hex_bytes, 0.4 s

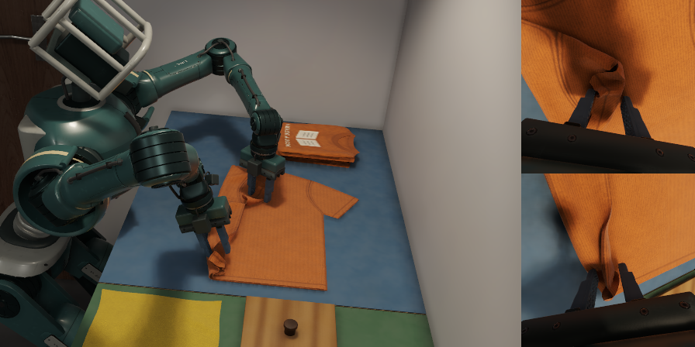R -31 872 1112, 35 94 -3, 94 -35 -6, 33. L 64 886 1373, 0 100 0, 81 0 -59, 41. Base. Camera 1708, 4 51 86, 100 -8 0

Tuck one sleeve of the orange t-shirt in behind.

8008008008008057F4CA68008388028098007FEBC6800800800
